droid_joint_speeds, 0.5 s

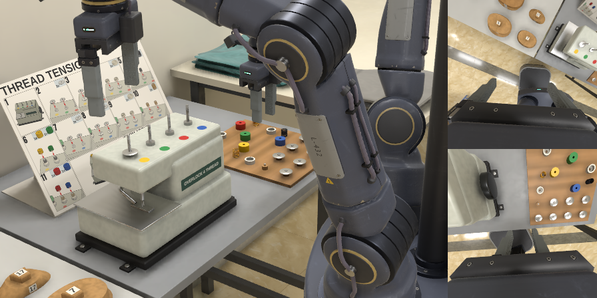R joints -5 0 -13 115 -22 63 21, 341 -311 183, 0 1 -100, -35 -94 -1, 40. L joints -16 14 4 62 -21 110 14, 424 222 430, 0 0 -100, 0 -100 0, 110. Torso joints 399. Base. Camera -12 1118 808, 27 -86 -43, -96 -28 -3

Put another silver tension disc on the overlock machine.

[0.35, 0.25, -0.29, 0.31, -0.02, -0.73, -0.42, 0.64, 0.00, 0.00, 0.00, 0.00, 0.00, 0.00, 0.00, 0.00, 0.000, 0.000, 0.000, 0.000]
